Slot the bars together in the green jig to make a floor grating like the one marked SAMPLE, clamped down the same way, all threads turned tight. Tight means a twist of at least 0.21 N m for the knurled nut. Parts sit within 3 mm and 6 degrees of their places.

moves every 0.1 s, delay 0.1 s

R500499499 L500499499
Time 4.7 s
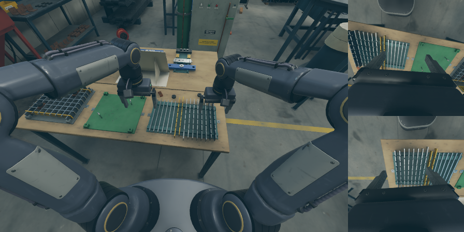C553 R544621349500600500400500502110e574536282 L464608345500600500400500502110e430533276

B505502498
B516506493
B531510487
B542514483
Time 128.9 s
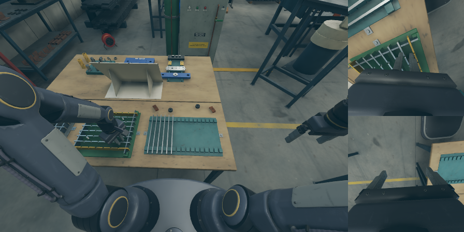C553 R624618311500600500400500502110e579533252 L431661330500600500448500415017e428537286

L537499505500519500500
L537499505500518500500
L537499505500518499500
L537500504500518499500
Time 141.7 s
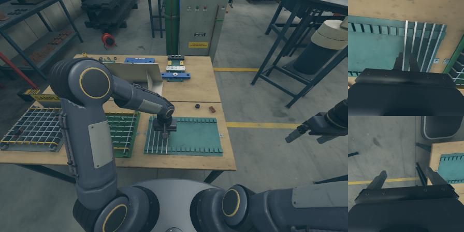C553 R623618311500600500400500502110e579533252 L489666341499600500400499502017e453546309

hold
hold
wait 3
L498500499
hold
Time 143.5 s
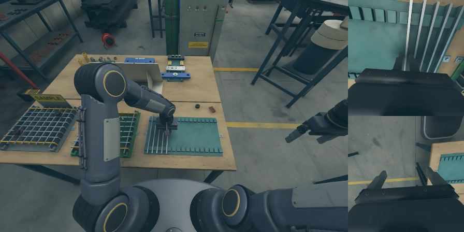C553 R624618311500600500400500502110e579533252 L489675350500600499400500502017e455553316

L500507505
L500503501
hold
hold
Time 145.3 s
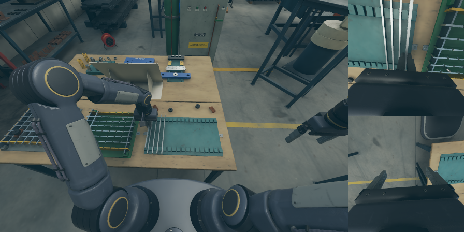C553 R624618311500600500400500502110e579533252 L461659353500600500400500502005e434545304

L448499501
L447499501
L447499501
L448499501
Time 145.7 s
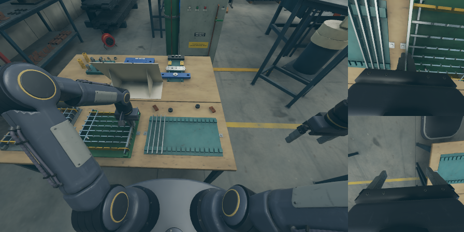C553 R624618311500600500400500502110e579533252 L436659353500600500400500502005e421546299

L447499501
L447499501
L447499501
L448499501
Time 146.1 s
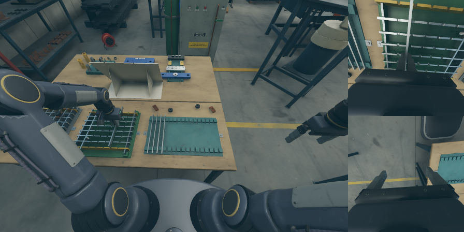C553 R624618311500600500400500502110e579533252 L413659354500600500400500502005e413548296

L449500501
L452503500
L458507500
L471513500
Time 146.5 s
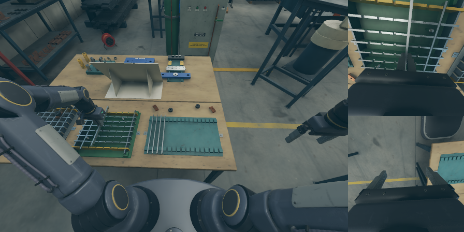C553 R624618311500600500400500502110e580533252 L391660354500600500400500502005e406552296

L484516500
L494510500
hold
L501499499
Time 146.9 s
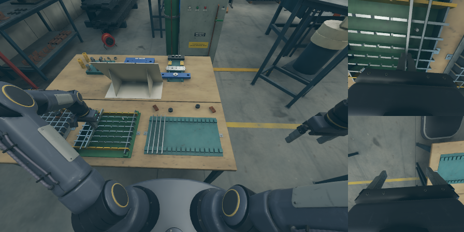C553 R624618311500600500400500502110e580533252 L385666354500600500400500502005e404556298

hold
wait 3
L501499499
hold
L501498499
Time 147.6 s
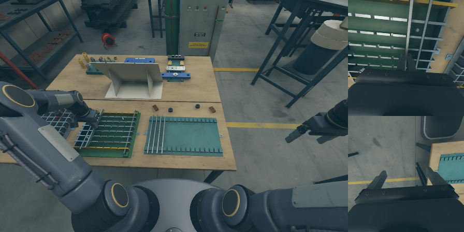C553 R624618311500600500400500502110e580533252 L385666354500600500400500502005e404556298

hold
hold
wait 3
L500504499
L500509499
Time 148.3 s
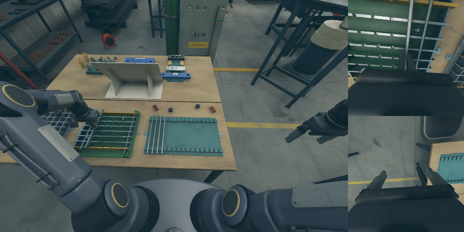C553 R624618311500600500400500502110e580533252 L385666354500600500400500502005e404556298

L500510499
L500508499
L500508499
L500507499
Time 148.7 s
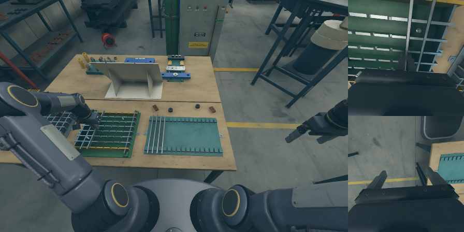C553 R624618311500600500400500502110e580533252 L385670354500600500400500502005e404558300

L500504499
hold
hold
L500502499500500500512
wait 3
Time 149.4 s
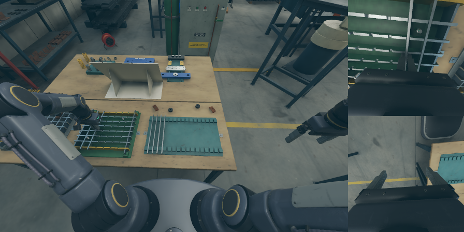C553 R624618311500600500400500502110e579533252 L385672355500600500400500502005e403559301

hold
hold
hold
hold
hold
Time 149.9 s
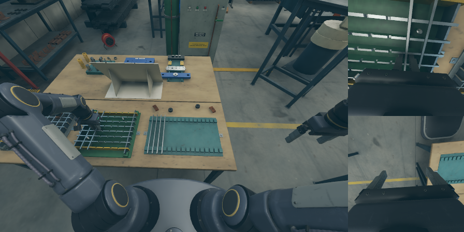C553 R624618311500600500400500502110e580533252 L385672354500600500400500502017e403559301

L501487500
L504475499
L518472497
L533476494
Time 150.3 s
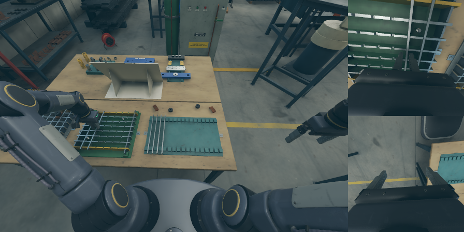C553 R624618311500600500400500502110e580533252 L388664354500600500400500502017e406554297

L545485492
L550494492
L550499492
L552500491
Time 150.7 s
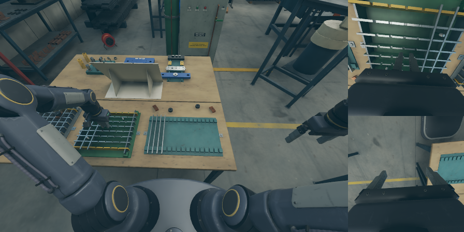C553 R624618311500600500400500502110e579533252 L409661351499600500400499502017e414547295

L551499491
L551499492
L552500492500500499500
L552500491
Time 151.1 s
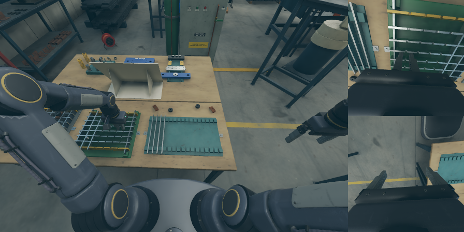C553 R624618311500600500400500502110e579533252 L431661348500600500400500502017e421544296

L551499491e516497506
L550499491
L552500491
L551500492
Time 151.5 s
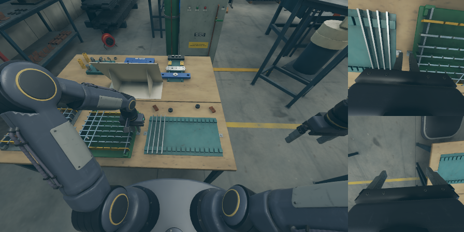C553 R624618311500600500400500502110e579533252 L454661345500600500400500502017e430543299

L551499492
L550500492
L548504492
L540509493
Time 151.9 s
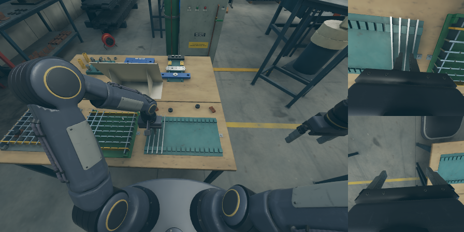C553 R624618311500600500400500502110e579533252 L475662342500600500400500502017e442543304

L526514495
L514517497
L504511499
hold
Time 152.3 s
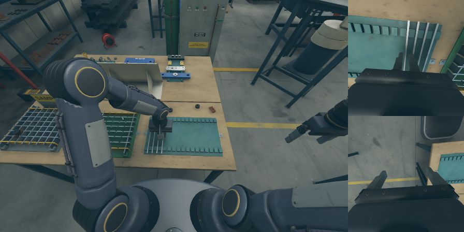C553 R624618311500600500400500502110e579533252 L483667341500600500400500502017e448546308

hold
hold
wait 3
L498500499
hold
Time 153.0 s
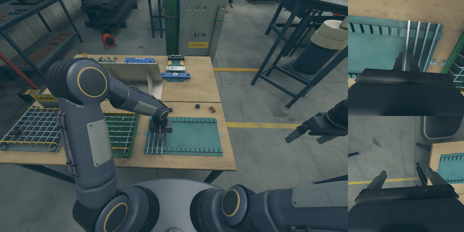C553 R624618311500600500400500502110e579533252 L483668341500600500400500502017e449546308

hold
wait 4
L500505508
L500512517
L500516521
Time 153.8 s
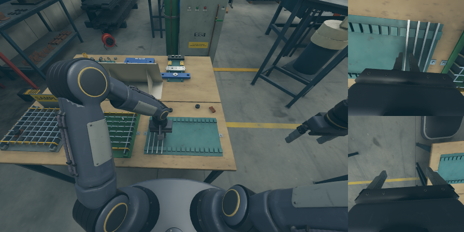C553 R624618311500600500400500502110e579533252 L483669344500600500400500502017e450549312

L500517520
L500515516500500500500
L499513511500500500483
L499507505
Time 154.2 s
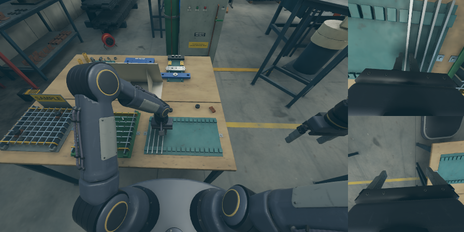C553 R624618311500600500400500502110e579533252 L483676352500600500400500502017e451555318

L500503501
hold
hold
L499499499
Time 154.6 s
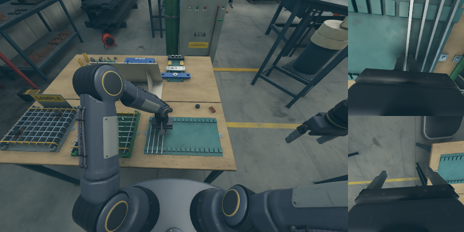C553 R624618311500600500400500502110e579533252 L483678352500600500400500502005e452556319

hold
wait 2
L499487499
L499474499
L496463499
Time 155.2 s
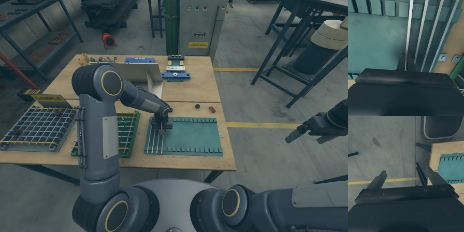C554 R624618311500600500400500502110e579533252 L483675352500600500400500502005e450553316

L490459499
L475468500
L459481501
L451492501
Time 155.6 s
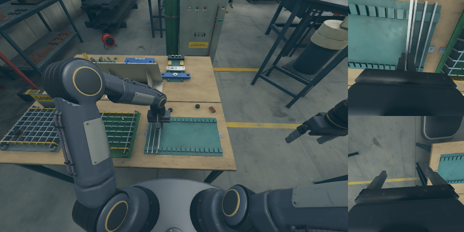C553 R623618311500600500400500502110e579533252 L478661353500600500400500502005e443547309

L449497501
L448499501
L449499501
L448499501e474502490
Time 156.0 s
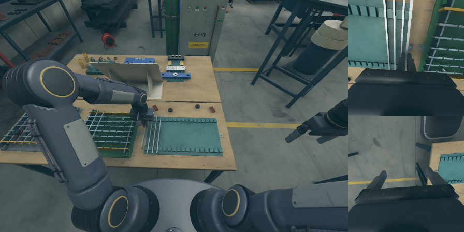C553 R624618311500600500400500502110e579533252 L457659353500600500400500502005e432545303

L449499501
L449499501
L449499501
L450499501
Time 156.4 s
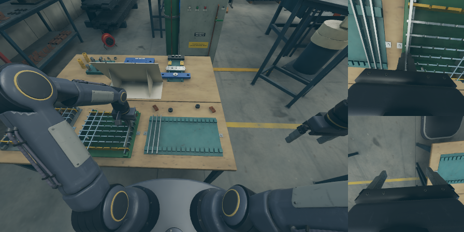C553 R624618311500600500400500502110e579533252 L432659353500600500400500502005e420546298

L449499501
L450499501
L450500501
L454504501
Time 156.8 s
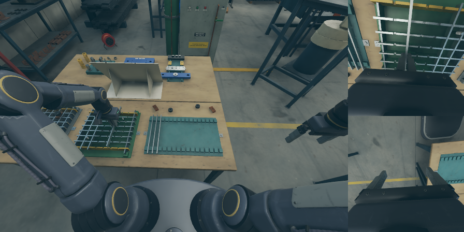C553 R624618311500600500400500502110e579533252 L413659354500600500400500502005e414548296

L461508500
L473513500
L486515500
L495510499
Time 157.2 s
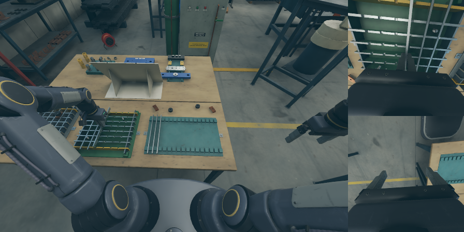C553 R624618311500600500400500502110e580533252 L396664354500600500400500502005e408553298

hold
hold
hold
L500499499
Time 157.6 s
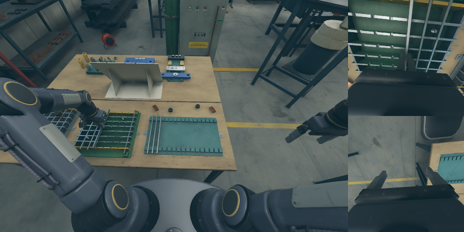C553 R624618311500600500400500502110e580533252 L395666354500600500400500502005e407553298

hold
hold
L501499499
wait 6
L500503499
L500508499
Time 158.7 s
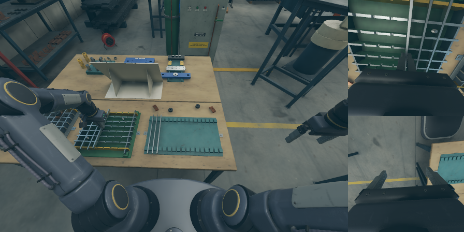C553 R624618311500600500400500502110e580533252 L395666354500600500400500502005e407553298

L500510499
L500508499
L500508499
L500507499
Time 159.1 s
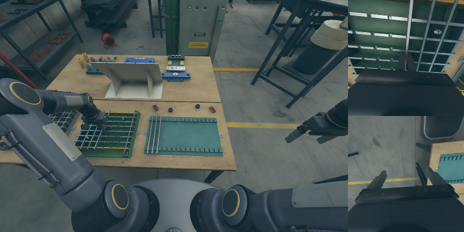C553 R624618311500600500400500502110e580533252 L395670354500600500400500502005e407555300

L500504499
hold
hold
L500502499500500500512
hold
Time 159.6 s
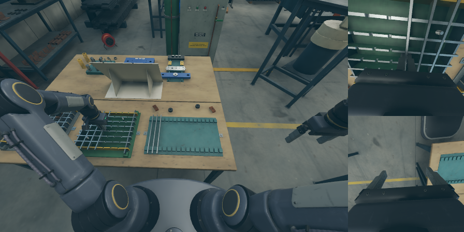C553 R624618311500600500400500502110e579533252 L395671354500600500400500502005e406556301

hold
hold
hold
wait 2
L501486500
